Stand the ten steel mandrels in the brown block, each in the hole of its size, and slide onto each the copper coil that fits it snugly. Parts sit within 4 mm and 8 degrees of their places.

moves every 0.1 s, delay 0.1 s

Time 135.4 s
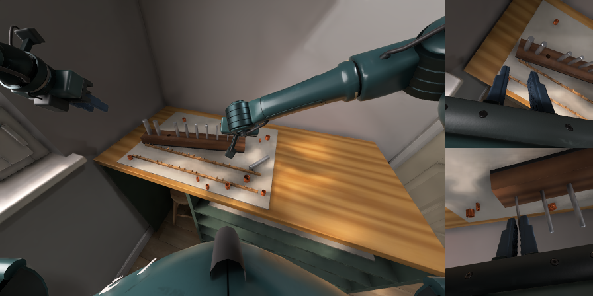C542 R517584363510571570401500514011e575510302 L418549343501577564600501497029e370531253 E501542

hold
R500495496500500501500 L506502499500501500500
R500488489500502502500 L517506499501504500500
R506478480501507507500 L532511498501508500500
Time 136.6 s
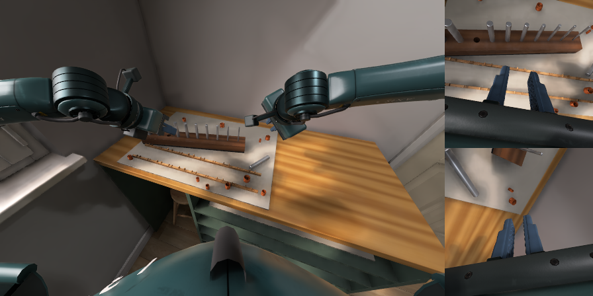C542 R542565348507573568460439569015e605509286 L467566338529574561590500457029e380524274 E501542

R541487493501535534500e536517468 L564522493501516499500
R542486493501536534500e533517466 L565522494501516499500
R542487492501536534500e529518465 L566523494501516499500
R542487492501536533500e525518465 L564524494502516499500
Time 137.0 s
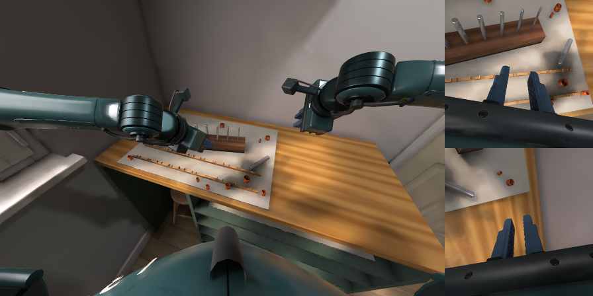C542 R562559344504574567538437568015e624518269 L497577335544573552576500435029e399525295 E501542

R542486493501536533500e522519466 L563524494502515499500
R542487493500535532500e517516468 L557523496501513499500
R541487493500535532500 L549521499501511499500
R538488493500533530500 L537519502501508499500
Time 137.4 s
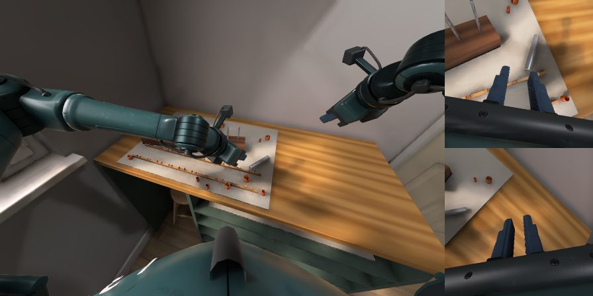C542 R579553341502576565589468534015e632525254 L522587332555571544562500422029e418530307 E501542

R532489494500529525500 L523515505500505499500
R525492496500522519500 L512510505
R518494497500516513500 L505504503
R511497498500510508500
